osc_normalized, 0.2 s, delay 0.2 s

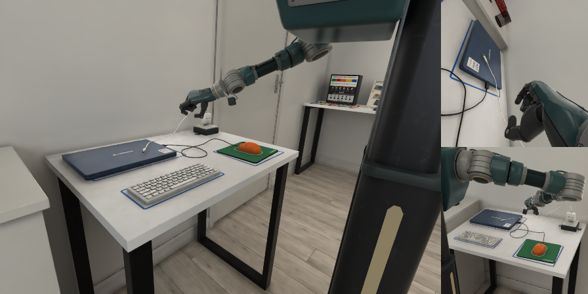R 558 -238 873, 54 -8 -84, 54 80 26, 14, tips 17 26 106, 17 67 108, 6 43 75, -10 40 66, -22 39 60. Base. Camera -39 430 1027, 53 -80 -30, -82 -56 5

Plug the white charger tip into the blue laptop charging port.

[0.045, 0.270, -0.059, 0.078, 0.121, -0.047, 0.74, 0.003, 0.020, 0.005, -0.006, 0.025, 0.012, 0.000, 0.006, 0.005, 0.000, 0.000, 0.012, 0.000, 0.000, 0.000, 0.000, 0.000, 0.000]
